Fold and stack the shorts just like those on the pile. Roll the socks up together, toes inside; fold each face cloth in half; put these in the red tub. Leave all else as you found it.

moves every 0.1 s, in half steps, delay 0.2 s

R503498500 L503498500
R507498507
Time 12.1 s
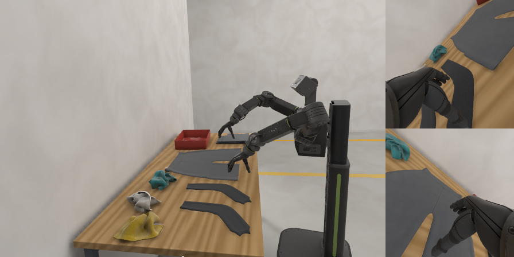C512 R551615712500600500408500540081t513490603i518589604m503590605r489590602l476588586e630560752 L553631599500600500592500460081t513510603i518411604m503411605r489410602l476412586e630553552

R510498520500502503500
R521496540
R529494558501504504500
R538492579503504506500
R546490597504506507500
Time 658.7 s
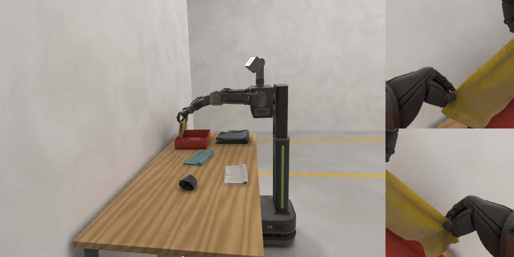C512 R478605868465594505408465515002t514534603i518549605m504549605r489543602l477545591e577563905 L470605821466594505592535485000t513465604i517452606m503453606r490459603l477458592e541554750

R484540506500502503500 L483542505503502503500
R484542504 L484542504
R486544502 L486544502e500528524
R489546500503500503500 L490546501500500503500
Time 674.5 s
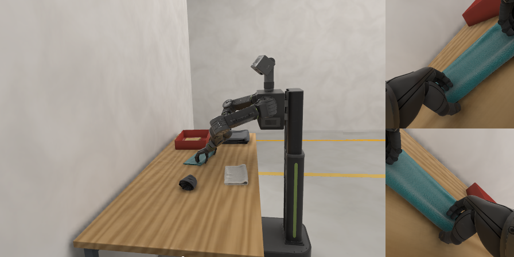C512 R527657759487599505409486540037t512515604i518565605m503565605r489565602l477566592e573578810 L508657716488599505591513461037t512485604i518436605m503435605r489435602l477434592e534578638

R500500500
L501502499
L501502501
L501502501
Rt501501500i500498500m500498500r500498500l500499500 L501502501t501499500r500502500l500501500
R500500500t501504500m500499500r500494500l500495500 L500502500t501495500i500503500m500501500r500506500l500506500
R499500501t500502500m500498500r500498500l500499500 L499502501t500498500i500502500m500502500r500502500l500500499
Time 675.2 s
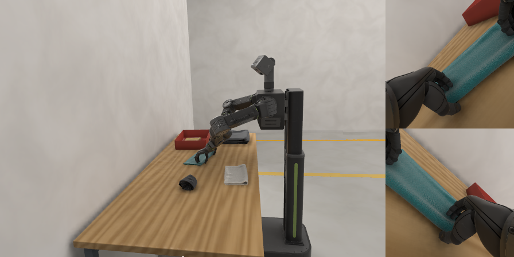C512 R527657759487599505409486540037t512515604i518564605m503564605r489565602l477566592e573578809 L508657716488599505591513461037t512485604i518436605m503436605r489435602l477434592e534578639

R497500503t500502500m500499500r500495500l500495500 Lt500497500m500501500r500505500l500504500
R494500503t500507499i500496500m500497500 L497500503t501492499i500504500m500503500l500504500
R494500503t501512498i500493499m500496499l500496500 L496500501t501486497i500507499m500504499r500504500
R494498503t501514497i500492499m500496499r500497500l500497500 L496500501t501485496i500508498m500505499r500503500
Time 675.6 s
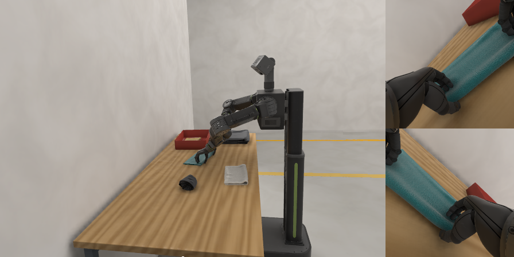C512 R526657759487599505409486540031t513518604i518562605m503562605r489559602l477561592e573578809 L507657716488599505591513461031t513482604i518438605m503437605r489441602l477438592e534578639

R494498503t501512497i500493499m500496499r500497500l500497500 L496500501t501488497i499508498m500505499r500503500l500503500
R494498503i500494499m500496500r500496500l500496500 Lm500504500r500503500l500503500
R494500503t500505499m500496500r500496500l500496500 L497500503i500505500m500504500r500503500l500504500
R496500504i500496500m500496500 L497498503t500497500i500504500r500503500
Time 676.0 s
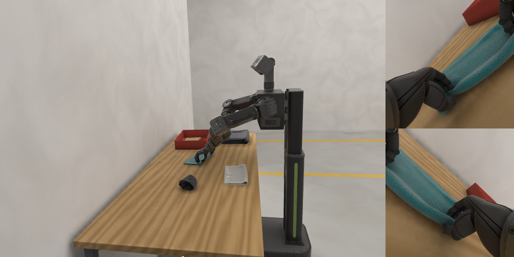C512 R525657759487599505409486540011t514532601i518554604m503557604r489556602l477557592e573578810 L506657716488599505591513461010t514467601i517446604m503443604r489445602l477442592e534578639

R496500504t500504499i499496499r500497500l500497500 L497500503t500497499i500504499m500504499r500503500l500503500
R496500504t500504499m500497499l500497500 L496500501t500496499i500504499r500503500l500503500
R494500503t501505499i500496499m500497500r500497500l500497500 L496500501t500495499i500505499m500503500r500503500l500503500
R494500503t501505499 Lt500496499
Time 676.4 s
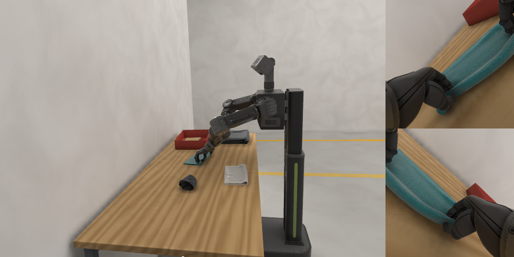C512 R524657760487599505409486540007t513533601i517551604m503554604r489552602l477553592e573578810 L506657717488599505591513461006t514466601i517448604m503446604r489448602l477446592e534578640

R494500503t501505499i500496499 L496498501t500495499m501503500l500502500
R494500503t501506498i500495499m500497499r500498500l500498500 L496500501i500505499r500502500
R494500503 L494500503t500494498m500503499l500502500
R494500503t501507498 Li500506499
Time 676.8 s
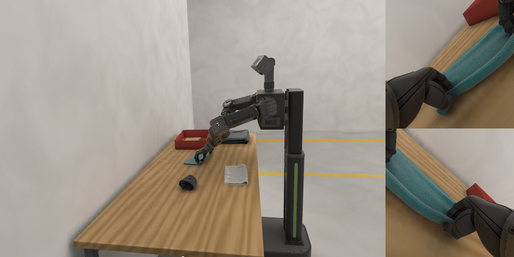C512 R523657760487599505409486540006t513534602i518551604m503552605r489550602l477551592e573578810 L505657717488599505591513461005t514466602i517449604m504448604r489450602l477449592e534578640

Ri499494499r500499500l500499500 Lt500493498r500501500l500502500
Rm500497500 Lm500503500r500501500
Rr500499500l500499500 L500502500r500501500
Rt501508497i500494498m500496499r500498500l500499500 Lt500492497i500506498m500503499r500501500l500501500
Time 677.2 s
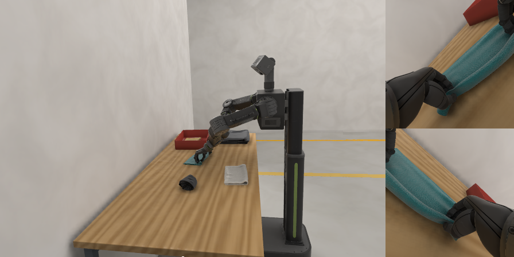C512 R522657761487599505409486540005t513533603i517550605m503551605r489548602l477549592e573578810 L504657717488599505591514461004t514466603i518450605m503449605r489452602l477451592e534578640

Rt501509497i500493498l500498500 Li500507498m500504499r500502500
Lt500491497l500501500
hold
Rr500499500
Rm501496499 Ll500501500
Rt501510497 Lr500501500
L500500500i499507498m501504499
R499494501r500499500l500499500 L499494501
R494486503500498500500t501510496i500492497r500498500 L494486503
R490474504m500496498 L488474505501498501500t500490496l500501500
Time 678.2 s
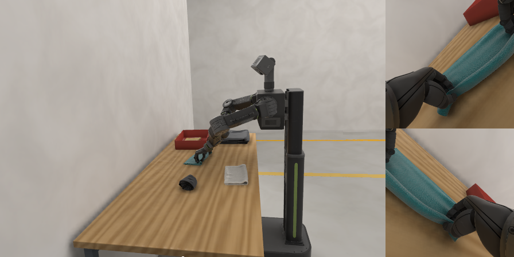C512 R522657761487599505409486540004t513534603i517551605m504550605r489546602l477547592e573578810 L504657717488599505591514461003t515466603i518450605m503450605r489454602l477453592e534578640

R486462508 L483462508i500508497r500501500
R481450509500498500500 L477450510
R475440512m500496499e498458510 L473440512e491460508
R470436511501496501500 L471436513500498503500
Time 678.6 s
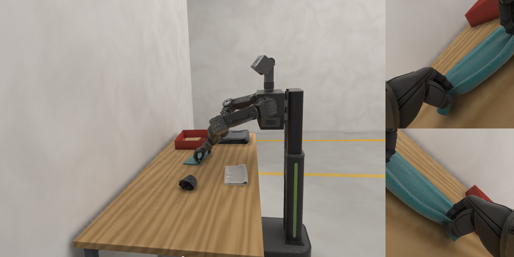C512 R520653762487599505409486539004t513534603i518550605m504550605r489545603l477547592e573575811 L502653718487599506591514461003t514466603i518451605m504450605r489455602l477454592e533576640

R468434513503496503500 L468434513501496504500
R466436513503496506500 L468434513503496506500
R463436513504496507500 L467436511504496507500
R460436513502496509500 L467436511502496509500
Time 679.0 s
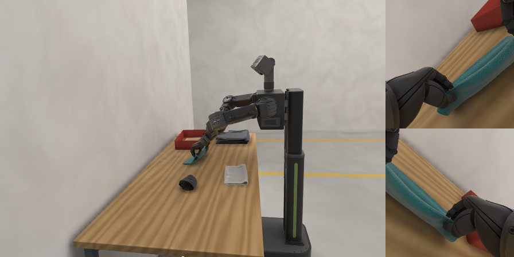C512 R515643763486599506408485537004t513534603i518550605m504550605r489545603l477547592e574568813 L497644720486599506591515463003t515466603i518451605m504450605r489455602l477454592e532570641

R458438514504496507500e499464501 L466438510502496509500e495466510
R457440512504496507500 L466438510502496509500
R456440514502494509500 L467440509503494506500
R454440512501494507500 L467440509503492506500
